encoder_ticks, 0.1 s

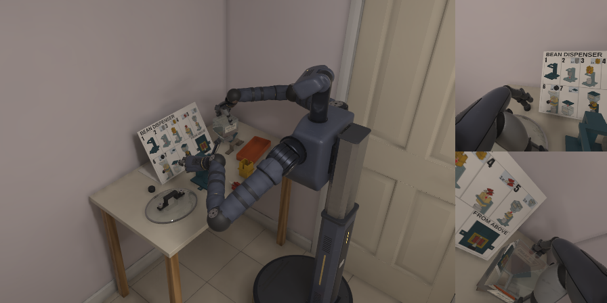R joints 82 28 -83 79 45 -84 61, 676 -182 219, -5 -19 -98, 97 -23 0, 85, tips 15 -3 124, 24 96 125, 6 97 125, -10 42 56, -22 42 51. L joints 24 57 -39 127 12 -64 100, 544 227 203, 45 -40 -79, -83 -52 -21, 86, tips 15 4 125, 24 -97 126, 7 -97 126, -10 -40 66, -21 -39 60. Torso joints 729. Base. Camera -615 1427 1441, 51 -64 -57, -78 -62 0
2977,2364,1102,2945,2555,1089,2747,85,15,-3,124,24,96,125,6,97,125,-10,42,56,-22,42,51,2326,2698,1607,3498,2180,1318,3191,86,15,4,125,24,-97,126,7,-97,126,-10,-40,66,-21,-39,60,729,0,0,2048

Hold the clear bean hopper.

2983,2383,1109,2901,2556,1063,2768,70,16,22,125,23,83,127,6,84,125,-11,42,57,-22,42,51,2438,2614,1523,3486,2186,1201,3085,85,15,3,125,24,-97,126,7,-97,126,-10,-40,66,-21,-39,60,729,0,0,2048
